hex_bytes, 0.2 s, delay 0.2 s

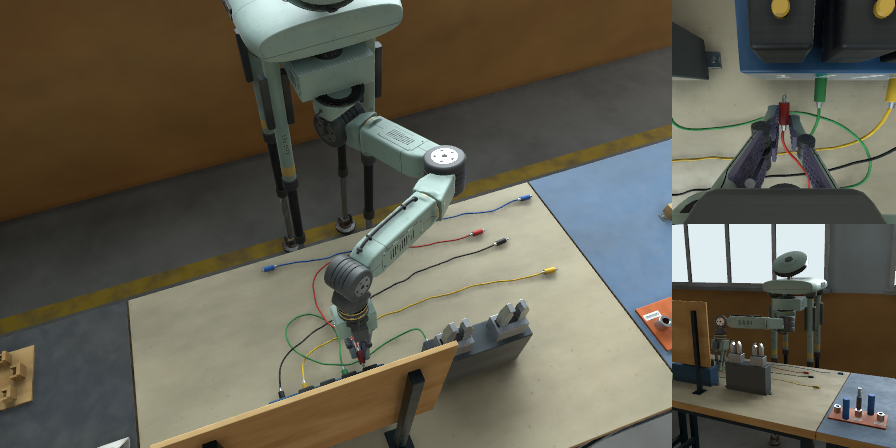R 3 1034 420, 6 98 -17, -95 1 -31, 13. Base. Camera 1099, -4 80 59, 100 4 0

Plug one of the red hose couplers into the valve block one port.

84C7F78107E87FE7DFFFF800800800
